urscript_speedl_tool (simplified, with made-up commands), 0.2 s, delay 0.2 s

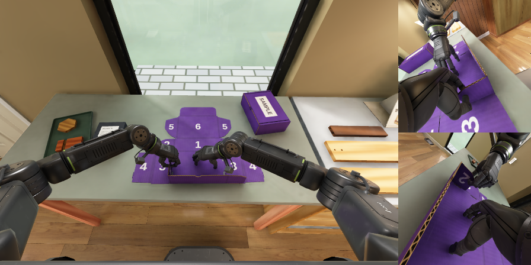R 27 645 333, -1 100 1, -97 -1 25, 68, tips 12 -1 105, 17 78 106, 3 81 105, -10 81 102, -23 81 90. L -109 623 312, 0 98 -20, -99 -3 -17, 0, tips 13 -29 90, 16 -41 90, 6 -38 53, -9 -36 47, -18 -35 43. Base. Head 0 52. Camera 1520, 0 79 62, 100 0 0

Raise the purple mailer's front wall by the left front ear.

right: speedl(in_tool([0.000, 0.000, 0.000, 0.00, 0.00, 0.00]), a=5)
right: rq_move(37)
right: set_thumb([0.000, 0.000, 0.000])
right: set_index([0.000, 0.000, 0.000])
right: set_middle([0.000, 0.000, 0.000])
right: set_ring([0.000, 0.000, 0.000])
right: set_little([0.000, 0.000, 0.000])
left: speedl(in_tool([0.000, 0.000, 0.000, 0.00, 0.00, 0.00]), a=5)
left: rq_move(255)
left: set_thumb([-0.010, 0.055, 0.020])
left: set_index([-0.010, -0.050, 0.035])
left: set_middle([0.000, 0.000, 0.000])
left: set_ring([0.000, 0.000, 0.000])
left: set_little([0.000, 0.000, 0.000])
set_base([0.000, 0.000, 0.00])
set_head([0.00, 0.00])
